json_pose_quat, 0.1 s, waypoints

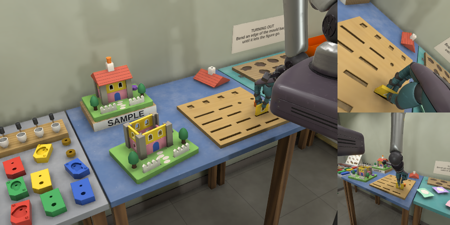R 376 -211 47, 0 0 -100, 97 -24 0, 4, tips 14 36 125, 24 54 126, 6 55 126, -10 40 61, -21 40 56. Base. Camera -181 748 671, 64 -56 -52, -67 -74 -4
{"arm": {"position": [0.376, -0.211, 0.047], "rotation": [0.002, 0.788, 0.616, 0.001], "gripper": 0.004, "thumb": [0.014, 0.036, 0.125], "index": [0.024, 0.054, 0.126], "middle": [0.006, 0.055, 0.126], "ring": [-0.010, 0.040, 0.061], "little": [-0.021, 0.040, 0.056]}, "base": [0.000, 0.000, 0.000]}

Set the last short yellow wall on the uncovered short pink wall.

{"arm": {"position": [0.390, -0.173, 0.079], "rotation": [0.002, 0.735, 0.678, 0.001], "gripper": 0.000, "thumb": [0.016, 0.045, 0.122], "index": [0.023, 0.048, 0.124], "middle": [0.006, 0.053, 0.124], "little": [-0.021, 0.040, 0.054]}, "base": [0.000, 0.001, 0.000]}
